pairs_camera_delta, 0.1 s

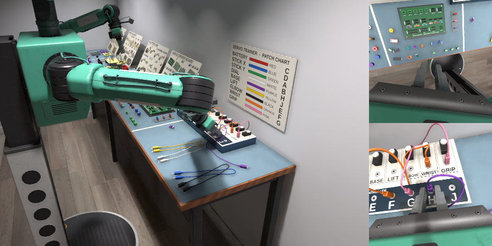R 151 39 1278, 62 49 61, 47 39 -79, 19. L -344 -398 1540, 22 92 31, 12 29 -95, 19. Base. Camera 669, 0 -90 -44

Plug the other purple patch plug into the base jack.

R: position x=-9 y=-23 z=-23 rotation rx=-0.6 ry=+1.6 rz=+1.4 | L: position x=+0 y=+0 z=+0 | base forward=+0 left=+0 turn_left=+0.0
